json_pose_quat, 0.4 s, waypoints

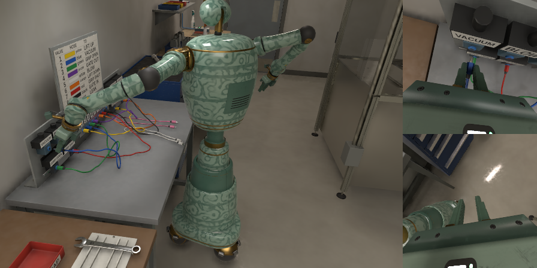R 105 -482 153, 49 0 -87, 1 -100 0, 26. L 23 823 166, 33 34 -88, 71 -70 0, 16. Base. Camera -1145 1042 827, 68 -56 -47, -61 -79 5
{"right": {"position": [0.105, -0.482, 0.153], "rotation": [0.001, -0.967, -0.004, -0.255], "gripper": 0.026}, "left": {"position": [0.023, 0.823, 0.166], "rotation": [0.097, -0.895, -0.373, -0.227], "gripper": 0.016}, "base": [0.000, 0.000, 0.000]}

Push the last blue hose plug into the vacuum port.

{"left": {"position": [0.025, 0.823, 0.166], "rotation": [0.097, -0.895, -0.372, -0.227], "gripper": 0.000}}
